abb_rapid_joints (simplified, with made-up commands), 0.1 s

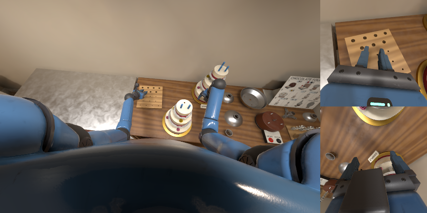R joints 11 15 93 0 -108 -150, 515 -299 236, 0 0 -100, 65 76 0, 94. L joints 9 8 69 41 -39 124, 622 210 137, 71 -30 -64, -40 -92 0, 30. Torso joints 835. Base. Camera 91 6 979, 42 5 -90, 11 -99 0
T_ROB_R: MoveAbsJ [10.8,14.9,92.7,-0.1,-107.6,-149.9], v10, fine, tool0;
T_ROB_R: g_MoveTo 93.8;
T_ROB_L: MoveAbsJ [9.2,8.0,69.3,40.9,-39.3,123.8], v10, fine, tool0;
T_ROB_L: g_MoveTo 29.6;
Set_torso [835.3];
Set_base [0.0,0.0,0.0];

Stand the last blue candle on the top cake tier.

T_ROB_R: MoveAbsJ [10.8,14.8,92.8,0.0,-107.6,-150.0], v10, fine, tool0;
T_ROB_L: MoveAbsJ [10.6,11.4,60.1,48.1,-33.1,116.7], v400, fine, tool0;
Set_base [0.1,0.1,0.0];
